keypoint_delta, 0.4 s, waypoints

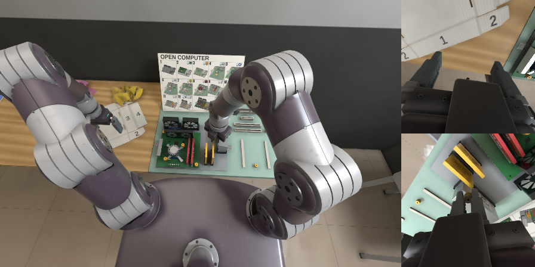R 68 671 337, 1 100 0, -78 1 62, 15. L -401 653 383, 0 100 1, 100 0 -5, 94. Base. Camera 805, 0 88 48, 100 0 0

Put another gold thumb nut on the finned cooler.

R397504512492500520506499479 L500500500 B500500500
